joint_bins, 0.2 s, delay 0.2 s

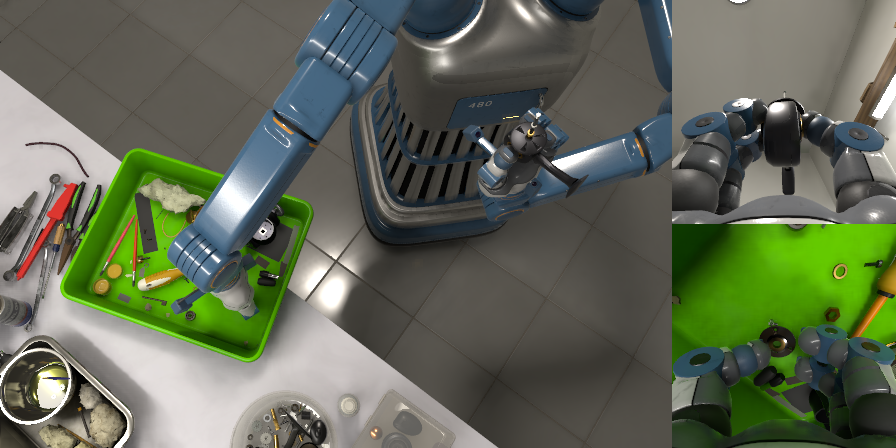R joints 18 57 -44 58 22 62 105, 490 -547 29, -3 0 -100, -90 -42 3, 20, tips 0 -22 108, 15 20 110, -15 20 109. L joints 11 94 51 92 83 97 155, 429 -135 312, 5 -20 98, 49 -85 -20, 22, tips 0 23 115, 15 -22 117, -15 -22 117. Torso joints 85. Camera 687 -402 901, -31 4 -95, 14 99 0

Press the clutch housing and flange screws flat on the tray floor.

128 129 128 128 128 128 130 45 128 128 128 128 128 128 128 128 128 128 128 128 128 128 128 128 16 128 128 128 128 128 128 128 128 128 128
